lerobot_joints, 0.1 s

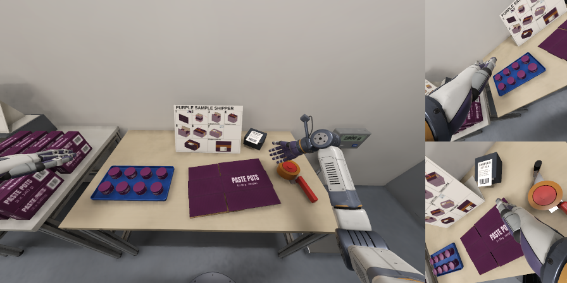R joints 25 31 0 93 62 -91 78, 581 -255 201, 2 91 -42, 58 -35 -73, 28, tips 55 104 74, 26 140 101, 5 154 102, -17 145 97, -40 122 85. L joints -14 54 59 137 77 -107 15, 326 432 348, 0 0 -100, -100 0 0, 28, tips 56 -104 74, 26 -140 101, 5 -153 102, -17 -145 97, -40 -122 85. Torso joints 752. Base. Head 0 43. Camera 133 0 689, 73 0 -68, 0 -100 0
{"right_j1.pos": 25.2, "right_j2.pos": 31.0, "right_j3.pos": -0.5, "right_j4.pos": 93.4, "right_j5.pos": 61.9, "right_j6.pos": -90.9, "right_j7.pos": 77.7, "right_grip.pos": 29, "right_thumb_x.pos": 55.2, "right_thumb_y.pos": 103.7, "right_thumb_z.pos": 74.1, "right_index_x.pos": 26.2, "right_index_y.pos": 140.3, "right_index_z.pos": 101.0, "right_middle_x.pos": 4.8, "right_middle_y.pos": 153.5, "right_middle_z.pos": 102.0, "right_ring_x.pos": -17.4, "right_ring_y.pos": 145.0, "right_ring_z.pos": 97.3, "right_little_x.pos": -39.8, "right_little_y.pos": 122.4, "right_little_z.pos": 85.1, "left_j1.pos": -14.0, "left_j2.pos": 54.2, "left_j3.pos": 59.0, "left_j4.pos": 137.2, "left_j5.pos": 76.5, "left_j6.pos": -107.1, "left_j7.pos": 15.5, "left_grip.pos": 29, "left_thumb_x.pos": 55.6, "left_thumb_y.pos": -103.6, "left_thumb_z.pos": 74.5, "left_index_x.pos": 26.2, "left_index_y.pos": -140.3, "left_index_z.pos": 100.9, "left_middle_x.pos": 4.7, "left_middle_y.pos": -153.0, "left_middle_z.pos": 101.6, "left_ring_x.pos": -17.3, "left_ring_y.pos": -145.2, "left_ring_z.pos": 97.2, "left_little_x.pos": -39.9, "left_little_y.pos": -122.4, "left_little_z.pos": 85.1, "t1.pos": 751.6, "forward.pos": 0.0, "left.pos": 0.0, "turn_left.pos": 0.0, "pan.pos": 0.0, "tilt.pos": 42.9}

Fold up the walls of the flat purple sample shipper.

{"right_j1.pos": 23.9, "right_j2.pos": 32.2, "right_j3.pos": 2.5, "right_j4.pos": 92.5, "right_j5.pos": 66.4, "right_j6.pos": -96.3, "right_j7.pos": 81.7, "right_grip.pos": 29, "right_thumb_x.pos": 55.5, "right_thumb_y.pos": 103.8, "right_thumb_z.pos": 73.6, "right_index_x.pos": 26.6, "right_index_y.pos": 142.6, "right_index_z.pos": 97.7, "right_middle_x.pos": 4.8, "right_middle_y.pos": 153.2, "right_middle_z.pos": 102.2, "right_ring_x.pos": -17.3, "right_ring_y.pos": 144.5, "right_ring_z.pos": 98.0, "right_little_x.pos": -39.8, "right_little_y.pos": 122.3, "right_little_z.pos": 85.1, "left_j1.pos": -14.0, "left_j2.pos": 54.4, "left_j3.pos": 59.0, "left_j4.pos": 137.1, "left_j5.pos": 76.7, "left_j6.pos": -107.1, "left_j7.pos": 15.6, "left_grip.pos": 29, "left_thumb_x.pos": 56.0, "left_thumb_y.pos": -103.7, "left_thumb_z.pos": 74.7, "left_index_x.pos": 26.5, "left_index_y.pos": -142.6, "left_index_z.pos": 97.7, "left_middle_x.pos": 4.8, "left_middle_y.pos": -153.2, "left_middle_z.pos": 102.4, "left_ring_x.pos": -17.3, "left_ring_y.pos": -144.7, "left_ring_z.pos": 98.0, "left_little_x.pos": -39.8, "left_little_y.pos": -122.4, "left_little_z.pos": 85.0, "t1.pos": 750.6, "forward.pos": 0.0, "left.pos": -0.2, "turn_left.pos": 0.0, "pan.pos": 0.1, "tilt.pos": 42.9}
